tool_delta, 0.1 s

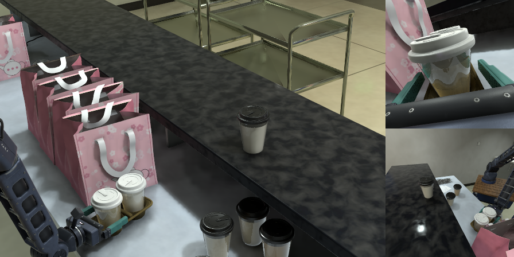R -299 1003 1332, 63 6 78, 78 0 -63, 110. Camera 1884, -2 48 88, 100 5 0

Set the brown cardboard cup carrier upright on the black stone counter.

R489501508499487500500
